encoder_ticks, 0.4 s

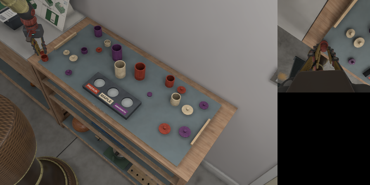R joints -3 26 36 88 0 29 -14, 589 34 94, 0 0 -100, 31 -95 0, 25. Torso joints 420. Base. Camera -273 -761 1232, 55 13 -83, 28 -96 3
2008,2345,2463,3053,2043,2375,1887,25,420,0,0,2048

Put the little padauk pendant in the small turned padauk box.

2012,2347,2462,3051,2043,2376,1884,22,420,0,0,2048
